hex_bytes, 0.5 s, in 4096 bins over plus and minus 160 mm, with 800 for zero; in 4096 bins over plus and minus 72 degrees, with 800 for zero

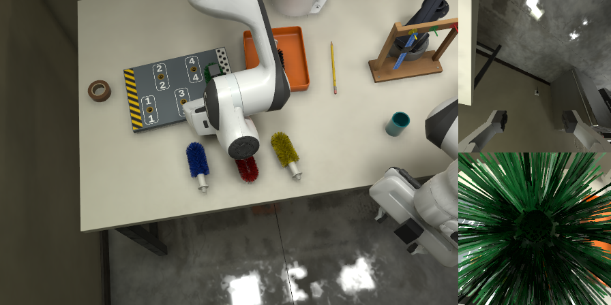R -84 955 549, -25 54 80, 95 0 30, 33. L 294 843 151, -34 91 -24, 66 5 -74, 70. Camera 1013, -5 93 37, 100 6 0

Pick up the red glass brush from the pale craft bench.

8017FF802800800800CD57FF7FD8018008008001FA
